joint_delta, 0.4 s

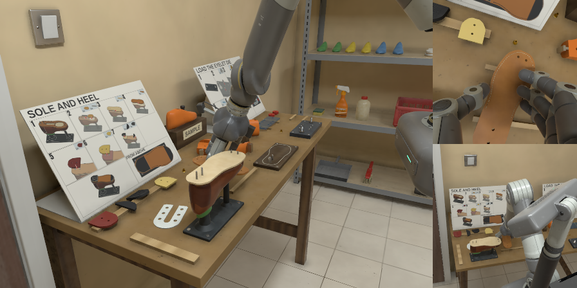R joints -6 36 -22 122 99 8 -19, 604 -143 73, 40 -16 -90, -5 -99 16, 45, tips 0 -38 176, 30 31 177, 0 31 178, -30 40 179. Torso joints 780. Base. Camera 327 727 471, 28 -89 -36, -96 -29 -2

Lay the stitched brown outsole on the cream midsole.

R380513361481210561860486t500507499i500501500m500500500r500489498 B500500500
